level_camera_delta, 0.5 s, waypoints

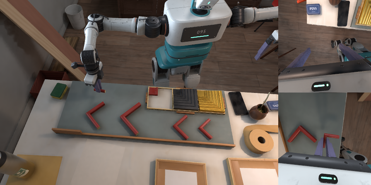R -232 878 568, -2 100 0, 22 1 97, 12. L 706 763 705, 0 100 0, -99 0 -17, 128. Base. Camera 975, -1 85 53, 100 1 0

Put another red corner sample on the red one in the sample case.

R660501490501413499497 L500500500500500500500
